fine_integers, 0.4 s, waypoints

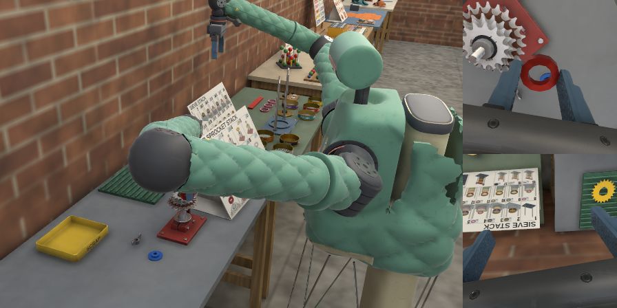R 609 -589 1261, 0 0 -100, 0 100 0, 110. L 533 121 1004, 0 0 -100, -48 88 0, 41. Base. Camera 188 1299 1738, 16 -88 -44, -98 -20 4
60876,-58926,126137,7,-31401,3,11000,53255,12099,100385,-7705,30453,-20,4076,0,0,0

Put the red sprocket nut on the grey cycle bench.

60867,-59037,126068,4,-31391,12,11000,49350,18938,90728,-912,31416,63,3179,-4,-2,1
